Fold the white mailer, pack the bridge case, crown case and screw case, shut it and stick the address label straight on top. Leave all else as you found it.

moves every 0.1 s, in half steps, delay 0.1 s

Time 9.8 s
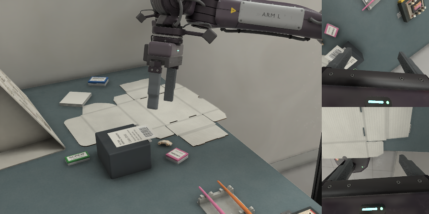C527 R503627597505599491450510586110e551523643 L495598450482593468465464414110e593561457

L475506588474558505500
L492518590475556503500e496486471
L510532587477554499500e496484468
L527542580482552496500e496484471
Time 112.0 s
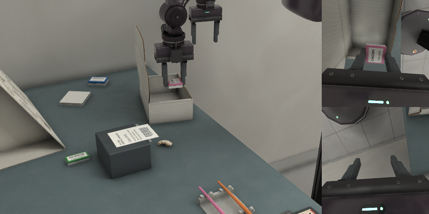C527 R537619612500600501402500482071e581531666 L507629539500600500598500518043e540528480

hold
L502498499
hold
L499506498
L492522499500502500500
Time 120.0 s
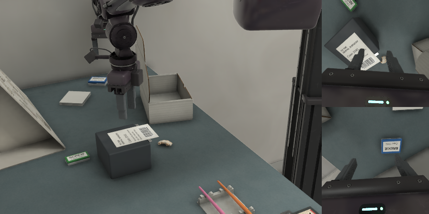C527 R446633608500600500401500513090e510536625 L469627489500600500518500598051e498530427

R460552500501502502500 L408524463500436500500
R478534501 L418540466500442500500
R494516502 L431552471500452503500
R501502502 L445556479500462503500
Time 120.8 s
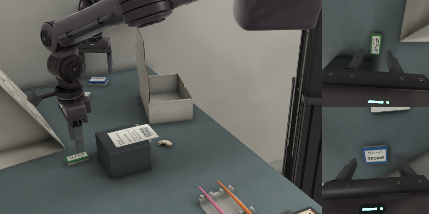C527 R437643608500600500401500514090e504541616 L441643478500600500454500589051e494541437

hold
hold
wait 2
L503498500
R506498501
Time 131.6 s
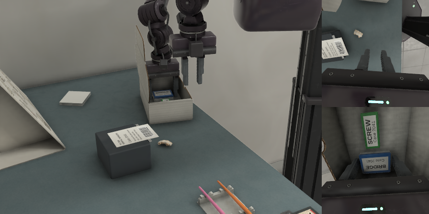C527 R498653570499600500402499482077e516543630 L518610498500600500598500518026e496514434

R472476493491500542500
R497452500497502517500
R521430505504500485500
R522414503504500475500
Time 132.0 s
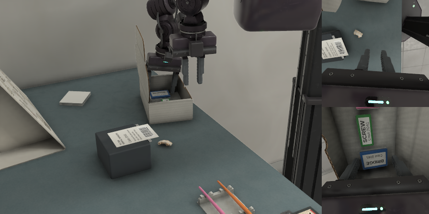C527 R497644570488599498402488482077e520539635 L519610498500600500598500518026e496514434

R513406500505500479500
R508424501505500486500e489456496
R506450501503500490500e492472496
R504474502e496486498
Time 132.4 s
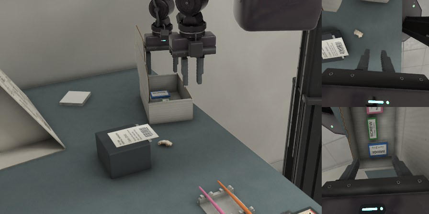C527 R498628570499600500402499482077e520531635 L518610498500600500598500518026e496514434

Re496494498
hold
hold
B499500501
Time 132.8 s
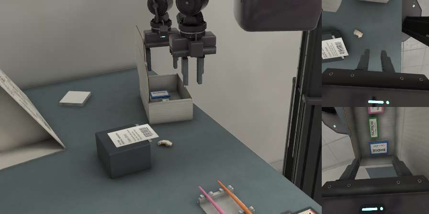C527 R498627570500600500402500482077e519530635 L518610498500600500598500518026e496514434

B493497504
B481491511
B468485518
B457480525
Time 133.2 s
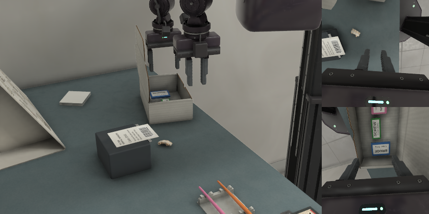C527 R503628570501600500402501479077e524530636 L525610498501600500598499521026e507514434

B450477528
B447475530
B449476529
B454478527
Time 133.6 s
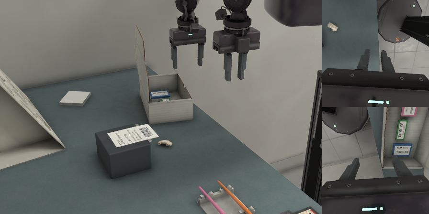C527 R524627574500600500405500470077e536530640 L553610504500600500596500529026e538514438

B463482522
R498500497 B474488516
B487494508
hold
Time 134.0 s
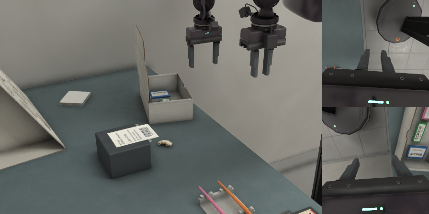C527 R534627576500600499406500465077e543530643 L566610508500600500594500534026e555515441

hold
hold
hold
hold
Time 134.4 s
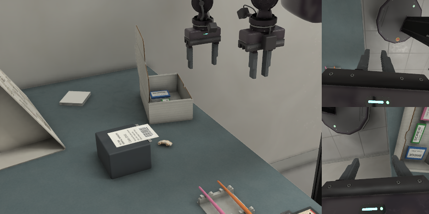C527 R532627575500600500406500465077e542530643 L564610507501600500594499534026e554515441

hold
hold
hold
hold
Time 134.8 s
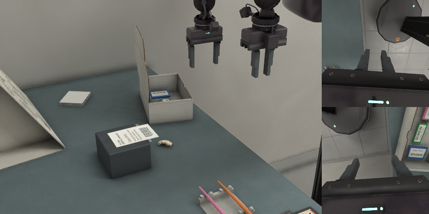C527 R533627576500600500406500465077e543530643 L565610508500600500594500534026e554514441

R500498500500500500460 L500498500
R494492502500500500460 L490496503
R484486505500502500460 L474494505500502500500e504478505
R463476507500504500500 L446490508500504500500e503466510
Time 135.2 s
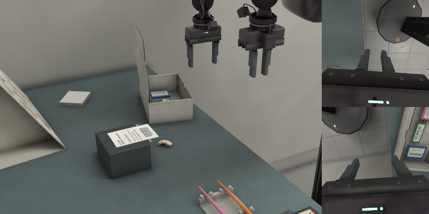C527 R531626576500600500406500466075e543530643 L562609508500600500594500534026e554512441

R446466510500506500460 L422484513500506500500e500474513
R432456515500508500466e500468497 L403482514500508500500e495484516
R421450518501510502500e498454494 L393480517501508502500
R419446518501508502500e493446480 L390478516501508502500
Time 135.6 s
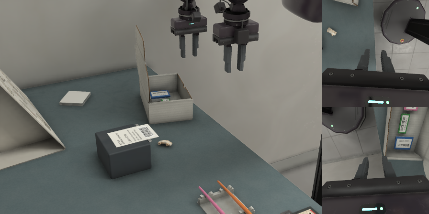C527 R516617580500600500404500472026e544523643 L541606512500600500596500529026e553508445

R419446518500508500500e493454480 L392478515500508500500
R417446516500508500500e490454473 L392478515500508500500
R417448516501508502500e487460470 L390478516500508503500
R416452515501508502500e482472461 L389480515500508503500
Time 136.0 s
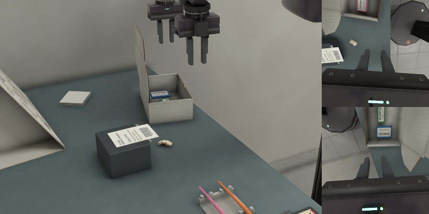C527 R497605584500600500403500477026e542512638 L516601516501600500597499522026e549505455

R418460511500508500500 L391484514501506502500
R427472502500506500500 L402490508501504502500
R439484495501504502500 L415496503501504502500
R458494494 L439502498
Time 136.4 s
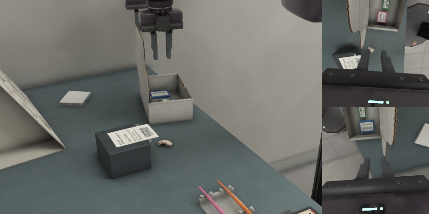C527 R480599585500600500402500482026e537510630 L494599519501600500598499518026e545506468

R475500493 L463504497
R491500494 L485502496
hold
hold
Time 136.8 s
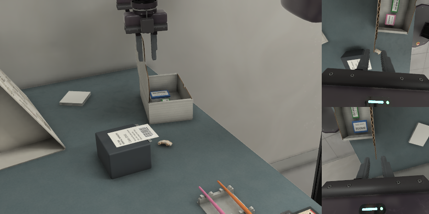C527 R477600585500600500402500482026e535510627 L488600518500600500598500518026e544508472

hold
R503524500 L503522498
R503550500 L503546498498502501500
R503558500 L502558499
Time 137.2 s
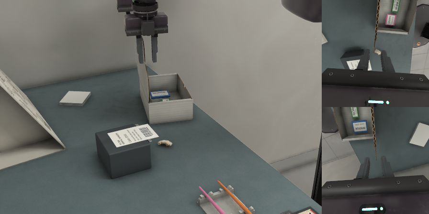C527 R477605585500600500402500482026e535513627 L489605518500600500598500517026e543510472

R502552499500502500490 L502554499500500500490
R503542498 L506542498
R506528498500500500474 L505528496501500502474
R504512499 L503514498
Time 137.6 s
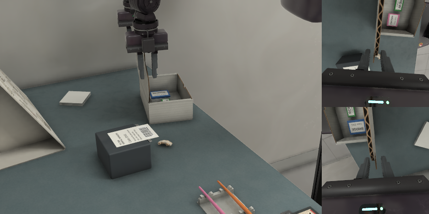C527 R477615585500600500401500483021e533518626 L488615518500600500599500517009e541516473

hold
hold
R503498498500502500500 L504500499500496500500
R509498498500518500500 L510500500500480500500
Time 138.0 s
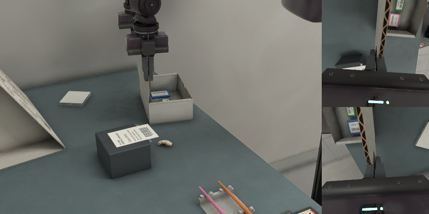C527 R477615585500600500401500483002e533518626 L489615518500600500598500518002e541516473

R516498498500538500500 L514500502500462500500
R522498496501556502500 L519500506500444500500
R525498494500568500500 L524500509500432500500
R527498490500576500500 L525500514502424499500
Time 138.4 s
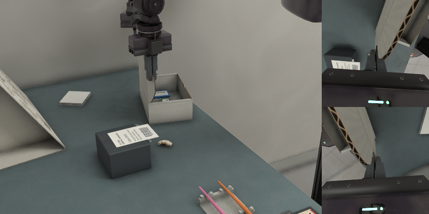C527 R480615585500600500403500522002e535520629 L492615520499600499584501554002e541519470

R528498487500578500500 L523500518502422499500
R525498484500578500500e498498497 L518500521502422499500e498506511
R523498481500578500500e496492491 L515500524502422499500e497500517
R521498477500578500500e493500488 L513500525500420500500e497500522
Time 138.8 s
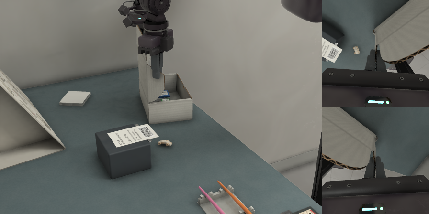C527 R485615582500600500432500573002e535521631 L495615524500600500540500592002e541520470

R517500475500576500500e493498488 L511500524500422500500e495506524
R518500477498574504500e498500497 L509502526501426504500
R518504477497568512500e503508508 L509504523502432513500
R511510477492548523500e511522524 L504512512499452526500
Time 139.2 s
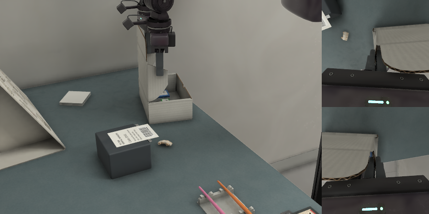C527 R488616578495600499481500598002e536521632 L497615529495600499485501599002e540522472

R501518477491526534500e515528531 L496518498497472537500e501520482
R493528478489510546500 L490528490496488548500
R493534480489502553500 L489536486492498556500
R490538480490498554500 L489540486490500554500
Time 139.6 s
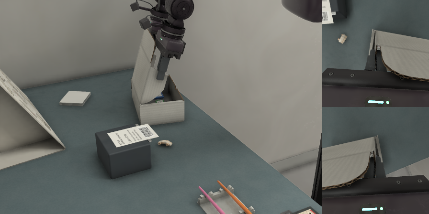C527 R487621574461592493493504600002e541527641 L495620527461592493473496596002e541525468

R489540481491496552500 L488540487491500552511
R488536484494496546500 L488538487490504544500
R488532487497494540500 L488534487489508538500
R490524490501492532500 L489526488489508528500
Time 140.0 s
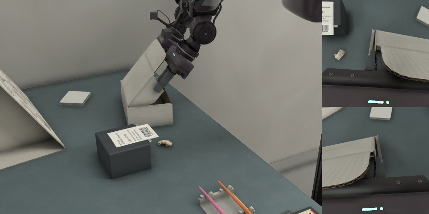C527 R484628571431572488489506599002e545535645 L492628524431572488477495597002e540531473

R492518493504492522500e497524492 L493520490490506520500
R496508495504494512500 L498510494492506509500
L505502496494506502500
L510492497496504498500
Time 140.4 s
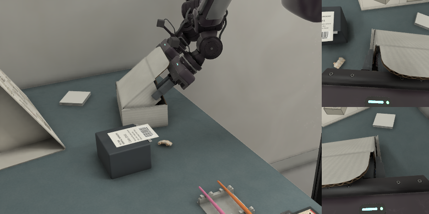C527 R482631570425564486485503599002e545538645 L491631523424564486482499598013e540534476

R502500499 L519480499
L528462494500500497500e499478488
L537446485502502493487e503460470
L537428480510506483500
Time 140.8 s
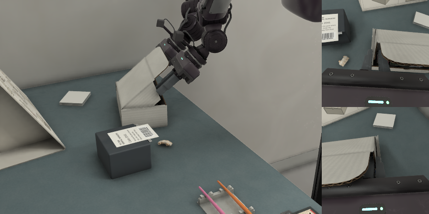C527 R482631570425564486484503599002e545538644 L496623522426566488483500599013e540528472

L537414483517510475500
L536408505525514469500
L535414537531518465500
L516436573531518467500
